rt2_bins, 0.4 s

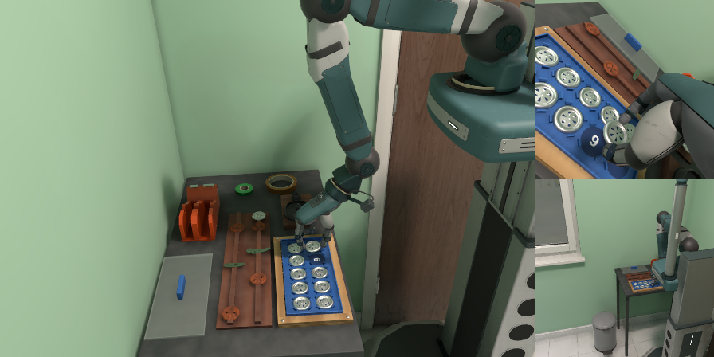R 421 46 876, 2 2 -100, 100 6 2, 20, tips 15 21 124, 15 69 126, 6 44 67. Base. Camera 510 860 1550, 1 -86 -51, -100 3 -6

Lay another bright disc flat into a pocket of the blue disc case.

0 124 132 113 127 129 132 241 128 128 128 128 128 128 128 128 128 128 128 128
